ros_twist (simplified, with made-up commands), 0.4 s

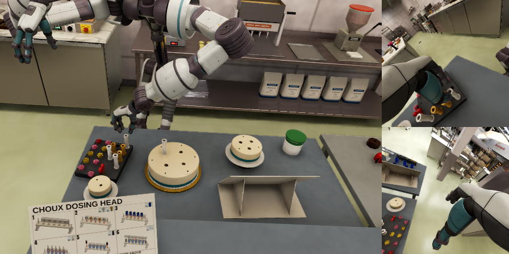R 677 -147 554, 0 0 -100, 100 0 0, 119, tips 21 -14 152, 30 130 154, 6 130 155. L 511 92 148, 0 0 -100, 0 100 0, 28, tips 21 -34 154, 30 -83 155, 6 -82 154. Base. Camera 1443 704 1021, -76 -23 -61, -35 93 8

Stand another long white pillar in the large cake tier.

right_twist: {linear: {x: 0.000, y: 0.000, z: 0.000}, angular: {x: 0.00, y: 0.00, z: 0.00}}
right_gripper: {position: 0.119}
right_thumb: {thumb_x: 0.000, thumb_y: 0.000, thumb_z: 0.000}
right_index: {index_x: 0.000, index_y: 0.000, index_z: 0.000}
right_middle: {middle_x: 0.000, middle_y: 0.000, middle_z: 0.000}
left_twist: {linear: {x: 0.001, y: 0.000, z: -0.095}, angular: {x: 0.00, y: 0.00, z: 0.00}}
left_gripper: {position: 0.028}
left_thumb: {thumb_x: 0.000, thumb_y: 0.000, thumb_z: 0.000}
left_index: {index_x: 0.000, index_y: 0.000, index_z: 0.000}
left_middle: {middle_x: 0.000, middle_y: 0.000, middle_z: 0.000}
cmd_vel: {linear: {x: 0.000, y: 0.000}, angular: {z: 0.000}}
